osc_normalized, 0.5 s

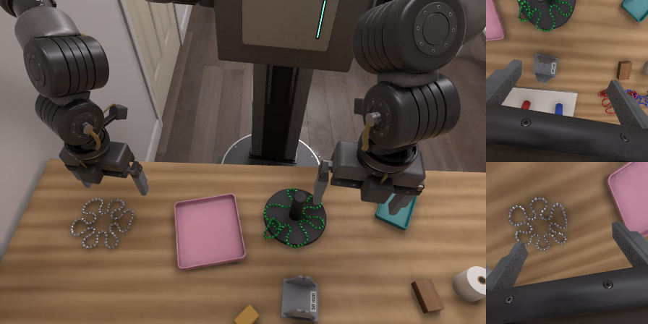R 559 -302 155, -1 0 -100, 0 100 0, 110. L 582 149 256, 0 0 -100, 0 100 0, 110. Base. Camera 858 13 723, -57 -10 -82, -16 99 -1

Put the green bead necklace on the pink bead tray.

[0.000, 0.000, 0.000, 0.000, 0.000, 0.000, -1.00, -0.014, -0.051, -0.049, 0.000, -0.003, -0.056, -0.27, -0.006, 0.000, 0.000]
